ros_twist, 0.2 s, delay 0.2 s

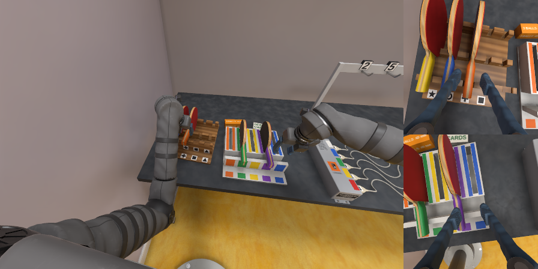R 584 -217 930, 38 3 -92, 8 -100 0, 42. L 619 221 915, 52 0 -86, 0 -100 0, 43. Camera 100 18 1430, 70 16 -70, 23 -97 0

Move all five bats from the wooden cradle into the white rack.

right_twist: {linear: {x: 0.000, y: 0.000, z: 0.000}, angular: {x: 0.00, y: 0.00, z: 0.00}}
right_gripper: {position: 0.042}
left_twist: {linear: {x: 0.051, y: 0.002, z: -0.076}, angular: {x: 0.00, y: 0.00, z: 0.00}}
left_gripper: {position: 0.043}
